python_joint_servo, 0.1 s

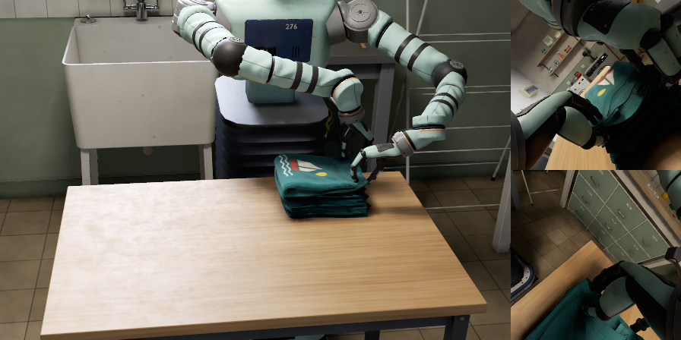R joints 99 10 -88 79 111 -66 17, 389 159 88, 0 -32 -95, 0 95 -32, 23, tips 13 21 104, 18 57 105, 3 57 105. L joints 53 56 -49 85 142 -70 -54, 505 159 87, 0 -32 -95, 0 95 -32, 21, tips 13 -22 105, 18 -56 105, 4 -56 105. Torso joints 238. Base. Camera 2079 -315 941, -88 12 -46, 12 99 2
right.servo_j([1.736, 0.172, -1.536, 1.384, 1.929, -1.157, 0.294])
right.gripper.move(0.023)
right.move_thumb(0.013, 0.021, 0.104)
right.move_index(0.018, 0.057, 0.105)
right.move_middle(0.003, 0.057, 0.105)
left.servo_j([0.933, 0.986, -0.859, 1.481, 2.487, -1.223, -0.934])
left.gripper.move(0.021)
left.move_thumb(0.013, -0.022, 0.105)
left.move_index(0.018, -0.056, 0.105)
left.move_middle(0.004, -0.056, 0.105)
torso.move(0.238)
base.move(0.000, 0.000, 0.000)

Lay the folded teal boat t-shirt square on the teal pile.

right.servo_j([1.725, 0.166, -1.524, 1.374, 1.917, -1.138, 0.282])
right.gripper.move(0.031)
right.move_thumb(0.013, 0.016, 0.104)
right.move_index(0.018, 0.062, 0.105)
right.move_middle(0.003, 0.062, 0.105)
left.servo_j([0.944, 0.999, -0.868, 1.483, 2.473, -1.232, -0.921])
left.gripper.move(0.028)
left.move_thumb(0.013, -0.019, 0.104)
left.move_index(0.018, -0.060, 0.105)
left.move_middle(0.004, -0.060, 0.105)
